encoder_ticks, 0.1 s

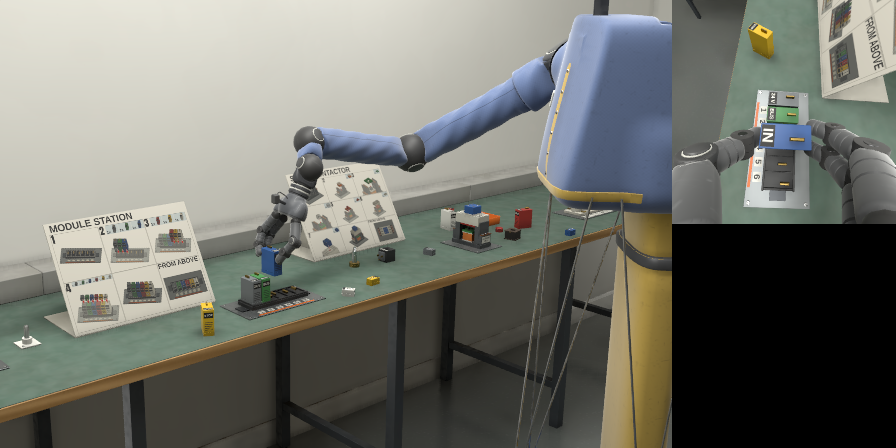R joints 55 20 -55 83 -70 -38 171, 916 53 143, 36 33 -87, 70 -71 2, 51, tips 0 -36 175, 15 37 178, -15 37 177. Torso joints 888. Base. Camera 617 2421 853, 5 -97 -25, -100 -5 1
2670,2273,1421,2994,1249,1615,3996,51,0,-36,175,15,37,178,-15,37,177,888,0,0,2048

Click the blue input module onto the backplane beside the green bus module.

2656,2273,1416,2987,1276,1611,3971,36,0,6,157,15,0,164,-15,0,165,889,0,0,2048
